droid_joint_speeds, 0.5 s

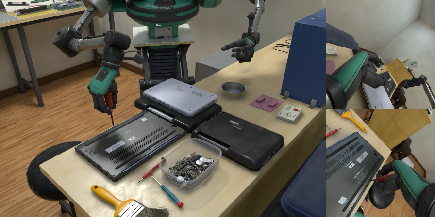R joints 50 40 -44 103 28 -106 80, 528 -235 93, -15 9 -98, 69 -70 -17, 10, tips 15 33 124, 23 59 126, 6 56 125, -10 43 56, -22 42 51. L joints -66 59 31 138 41 22 95, 364 211 207, 37 -93 -2, -93 -36 -3, 42, tips 15 -18 124, 23 -75 126, 6 -75 125, -10 -40 66, -21 -39 60. Torso joints 228. Base. Camera 1373 -137 584, -85 8 -51, 11 99 -2

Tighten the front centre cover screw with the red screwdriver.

[-0.04, 0.39, -0.01, 0.10, 0.64, 0.92, -1.67, 0.99, 0.000, 0.000, 0.000, 0.000, 0.000, 0.000, 0.000, 0.000, 0.000, 0.000, 0.000, 0.000, 0.000, 0.000, 0.000, 0.01, 0.01, -0.02, -0.01, 0.00, 0.00, 0.00, 0.56, 0.000, 0.000, 0.000, 0.000, 0.000, 0.000, 0.000, 0.000, 0.000, 0.000, 0.000, 0.000, 0.000, 0.000, 0.000, 0.002, 0.000, 0.000, 0.000]
